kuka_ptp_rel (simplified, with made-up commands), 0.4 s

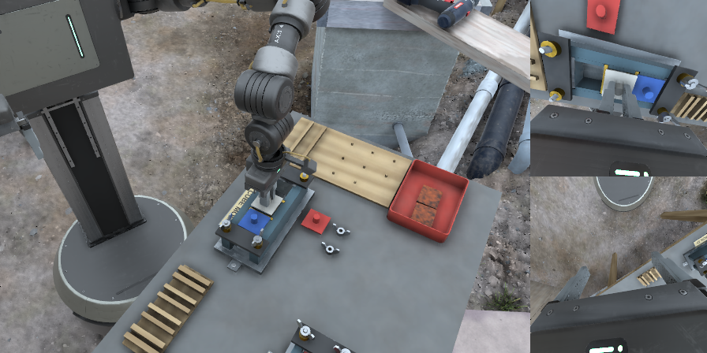R joints 142 20 -113 133 -53 33 -156, 361 -136 1138, 0 0 -100, 0 100 0, 110. L joints 106 37 -121 101 -67 9 -1, 531 303 932, 0 -1 -100, 46 -89 1, 14. Torso joints 745. Base. Camera 1036 -23 1716, -54 35 -76, 53 85 1

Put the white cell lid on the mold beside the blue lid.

L: PTP_REL {A1 -0.79, A2 -0.06, A3 -0.12, A4 -0.31, A5 0.47, A6 -0.58, A7 -0.19}
L: GRIP(0.3)
